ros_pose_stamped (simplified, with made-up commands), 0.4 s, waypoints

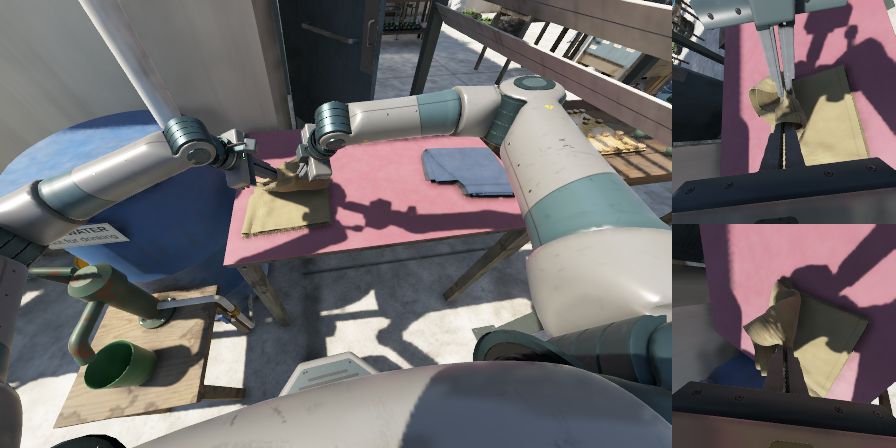R 670 -27 131, 50 28 -82, -85 0 -52, 5. L 679 52 138, 46 -46 -76, -85 0 -52, 4. Base. Head -12 52. Camera 130 -15 574, 60 -13 -79, -21 -98 0
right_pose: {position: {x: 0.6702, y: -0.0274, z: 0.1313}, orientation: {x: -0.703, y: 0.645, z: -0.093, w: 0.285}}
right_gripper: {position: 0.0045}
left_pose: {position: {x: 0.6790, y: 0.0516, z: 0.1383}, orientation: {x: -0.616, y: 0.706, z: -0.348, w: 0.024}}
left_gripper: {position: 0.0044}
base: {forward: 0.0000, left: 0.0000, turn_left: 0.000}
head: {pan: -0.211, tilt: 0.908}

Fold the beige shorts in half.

right_pose: {position: {x: 0.6296, y: -0.0261, z: 0.1002}, orientation: {x: -0.686, y: 0.639, z: -0.177, w: 0.300}}
right_gripper: {position: 0.0000}
left_pose: {position: {x: 0.6370, y: 0.0522, z: 0.1080}, orientation: {x: -0.574, y: 0.704, z: -0.416, w: 0.043}}
left_gripper: {position: 0.0000}
base: {forward: -0.0001, left: 0.0000, turn_left: 0.000}
